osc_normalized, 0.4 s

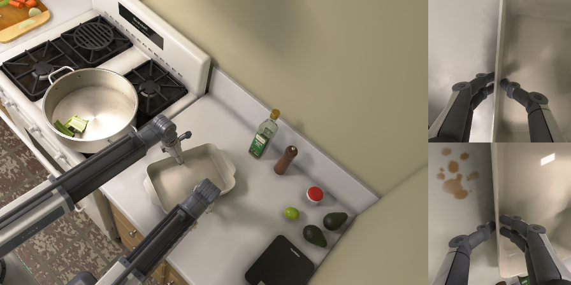R 710 -79 42, 22 16 -96, 30 93 23, 4, tips 0 -14 146, 12 8 146, -12 7 146. L 771 112 35, 21 -14 -97, -31 -95 7, 4, tips 0 9 145, 12 -12 148, -12 -12 148. Camera 255 -333 1272, 46 27 -84, 68 -72 14

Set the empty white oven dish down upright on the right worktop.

[0.000, 0.000, 0.000, 0.000, 0.000, 0.000, 0.49, 0.000, -0.105, 0.003, 0.000, 0.076, 0.006, 0.000, 0.086, 0.006, -0.001, -0.002, -0.002, 0.000, 0.000, 0.000, 0.50, 0.000, 0.081, 0.006, 0.000, -0.097, -0.004, 0.000, -0.107, -0.003]
